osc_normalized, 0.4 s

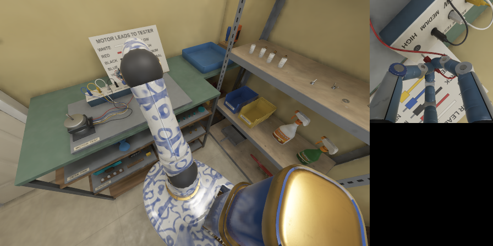R 661 -231 119, 73 8 -68, 68 4 73, 0, tips 0 -3 139, 10 2 144, -10 2 144. Camera -17 91 552, 34 -48 -81, -82 -58 0

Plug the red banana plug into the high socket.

[0.003, 0.007, -0.026, 0.005, -0.005, 0.000, 0.67, 0.000, 0.000, 0.000, 0.000, 0.000, 0.000, 0.000, 0.000, 0.000]
